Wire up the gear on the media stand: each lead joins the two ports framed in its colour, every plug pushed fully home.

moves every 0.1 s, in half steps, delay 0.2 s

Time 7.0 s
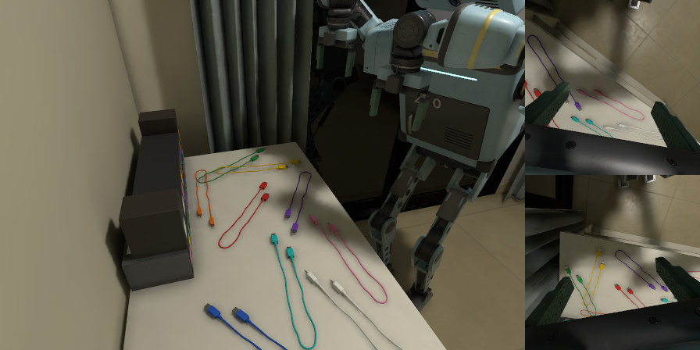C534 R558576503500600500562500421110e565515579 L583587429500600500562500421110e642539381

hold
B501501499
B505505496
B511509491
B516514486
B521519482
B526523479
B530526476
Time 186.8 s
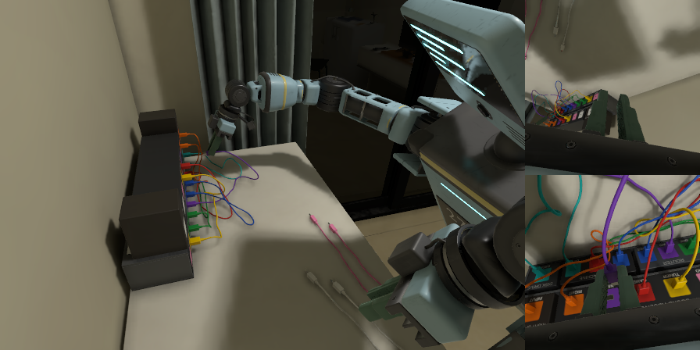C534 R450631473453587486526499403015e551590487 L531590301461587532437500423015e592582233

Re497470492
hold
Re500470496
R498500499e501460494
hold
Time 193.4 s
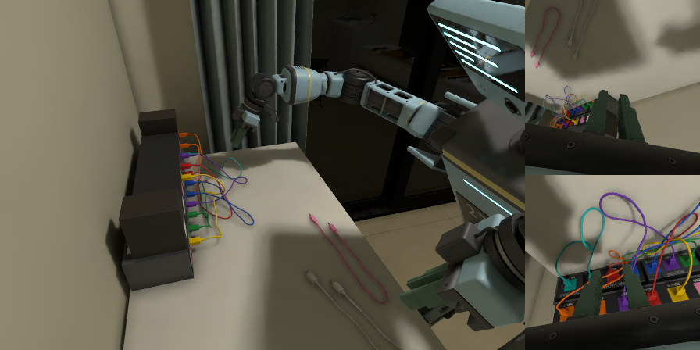C534 R473628481452587487525499403028e576586498 L545590304461587532437500423015e606582236

R571516426500538500500
R575518421499548502500
R575516426499552502500
R572516429500556500500
R571516430500558500500
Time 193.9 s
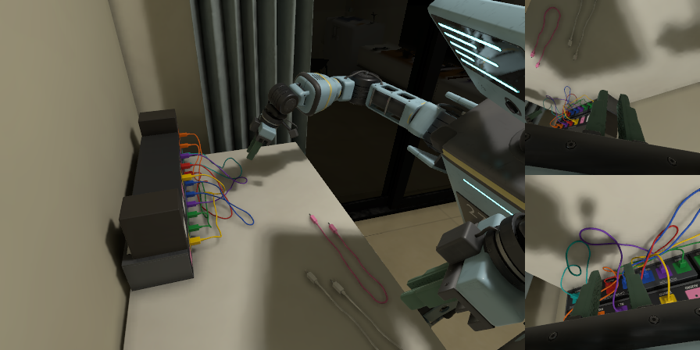C534 R489632464450587500499499400031e583589503 L545590304461587532437500423015e606582236

R569516432498558499500
R570516434498560499500
R570514432498560499500
R573516431500558500500e429466437
R575516428500556500500e429462428
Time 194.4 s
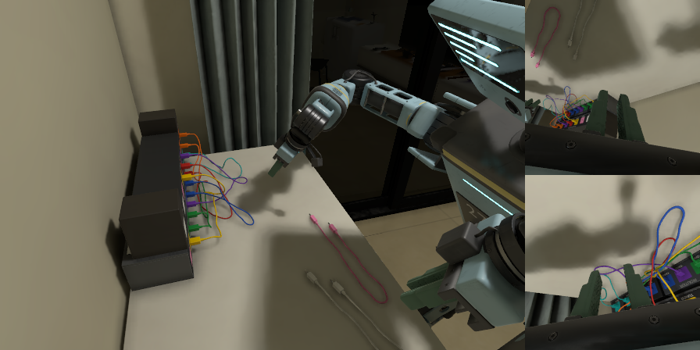C534 R508636446457586526448500414031e574586497 L545590304461587532437500423015e606582236

R578518425498556499500
R582522420498552499500
R580526421498546499500e438482410
R558532442498532499500
R534532467498518499500
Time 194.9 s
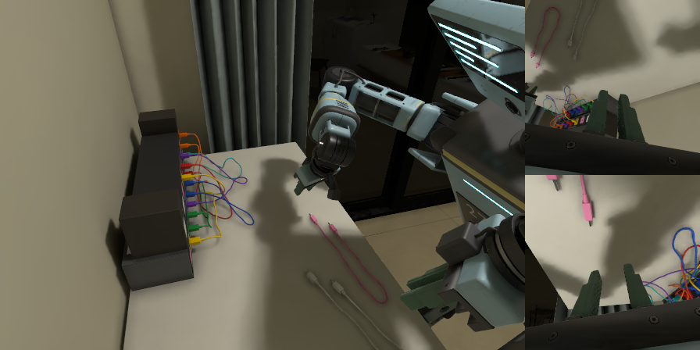C534 R529641427475586544413500451031e555580477 L545590304461587532437500423015e606582236

R516524487498508499500
R504510495
hold
hold
hold
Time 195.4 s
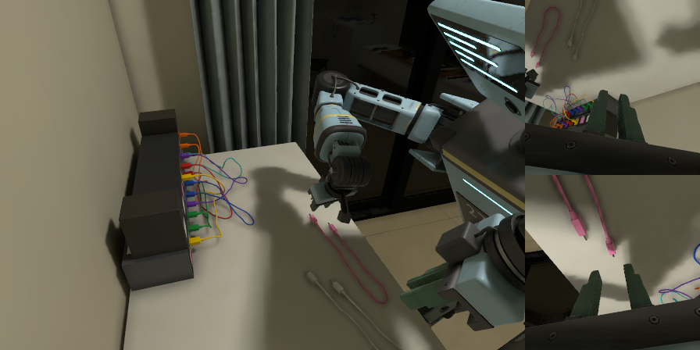C534 R538647418482587547406500466031e548580467 L545590304461587532437500423015e606582236

hold
hold
R498500499
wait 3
R497508512501500498494
R494518524
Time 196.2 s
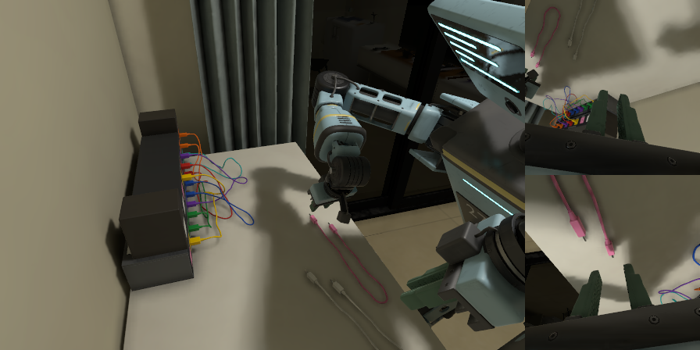C534 R538647418482587547406500465031e548580467 L545590304461587532437500423015e606582236

R494532524500498500500
R496542514
R499550508
R498548504e493522495
R499540502e494514489
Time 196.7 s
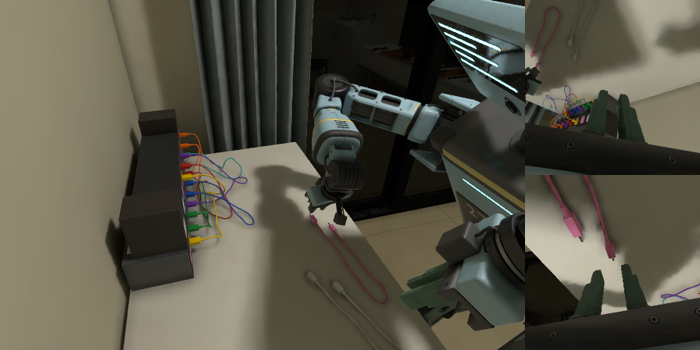C534 R537655422482587547407500464025e549585470 L545590304461587532437500423015e606582236

R500532500
R500522500500500500500
R500512500
R500506500
hold
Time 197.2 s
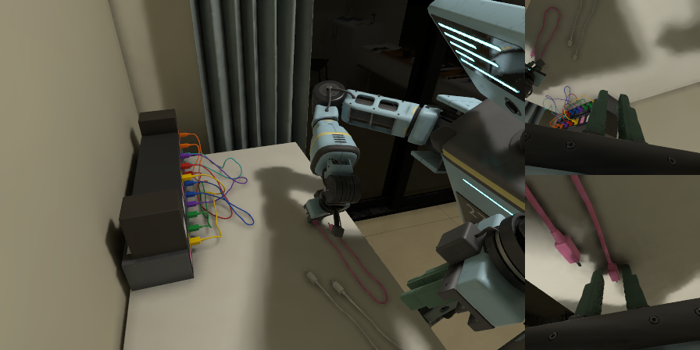C534 R537663423483587547406500465025e548588469 L545590304461587532437500423015e606582236

hold
R500504500500500500475
hold
hold
hold
hold
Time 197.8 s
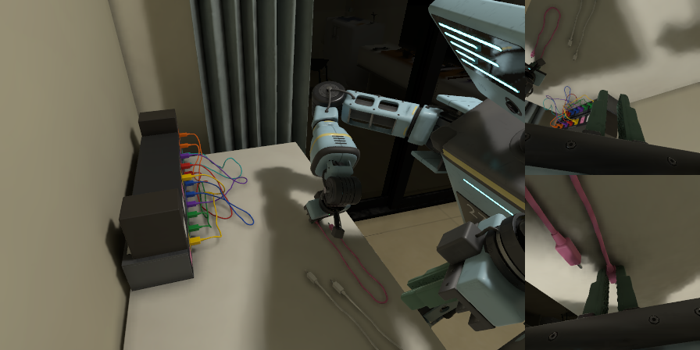C534 R537663423483586548406501465011e548588468 L545590304461587532437500423015e606582236

hold
R496488500
R491470496500496500500
R471448486500482500500
R450436474500468500500
R431448464500460500500e498464484
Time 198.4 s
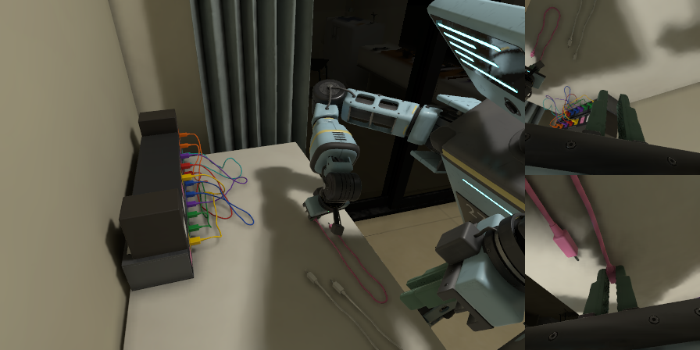C534 R535659422481586547408501462011e548587469 L545590304461587532437500423015e606582236

R420470457500454500500
R419486456500450500500
R420494457500450500500
R424498459500448500500e495494487
R427498458499448502500
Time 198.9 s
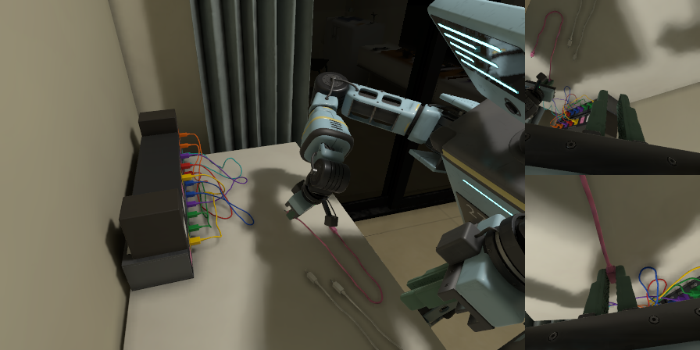C534 R514650410463587534433501426011e547580465 L545590304461587532437500423015e606582236

R427498458499448502500
R429500458500448500500
R429500458500446500500
R428500456500448500500e494504489
R424502454500450500500e490504478
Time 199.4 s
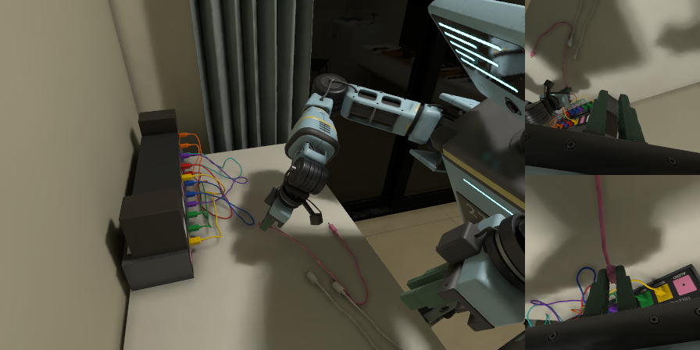C534 R496649400452587515471501404011e546581462 L545590304461587532437500423015e606582236

R422504453500450500500e489508476
R419514454500454500500e484520467
R420522457500460500500e481526457
R440526468498474499500
R466526483498486499500
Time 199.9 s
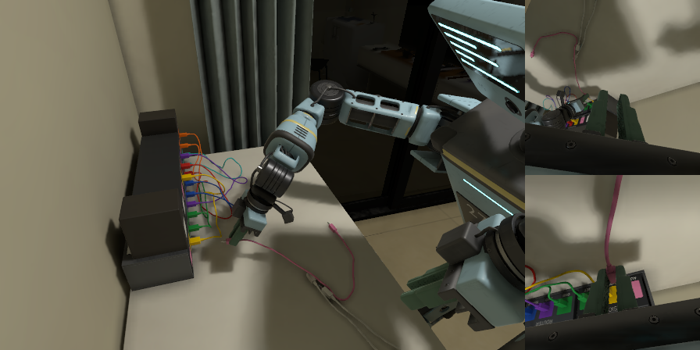C534 R475651388450587493515501401011e543583456 L545590304461587532437500423015e606582236

R487516494
hold
hold
hold
hold
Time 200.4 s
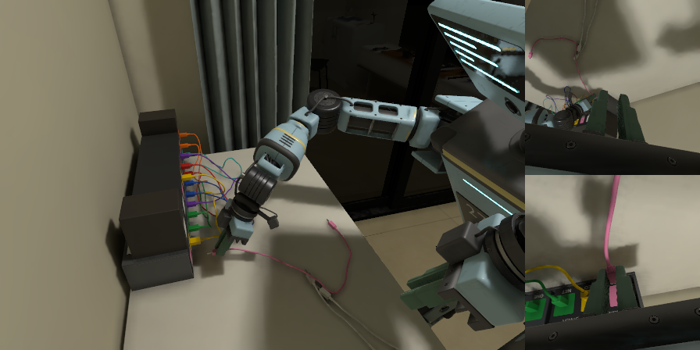C534 R468655385451587488525500403011e540588450 L545590304461587532437500423015e606582236

hold
hold
hold
hold
hold
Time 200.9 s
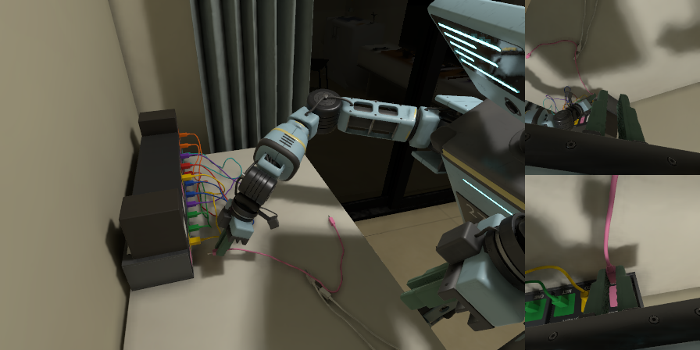C534 R468655385452587488525500403011e540588450 L545590304461587532437500423015e606582236

R486500496499500502500
R472500494
R463502491
R461500490501500503500
R468500493
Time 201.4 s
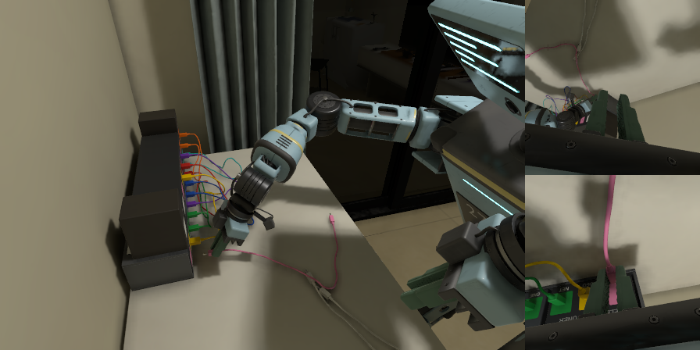C534 R465655384451586488525500403011e540589449 L545590304461587532437500423015e606582236

R475498493
R480500496
R486500496
R492500499
hold
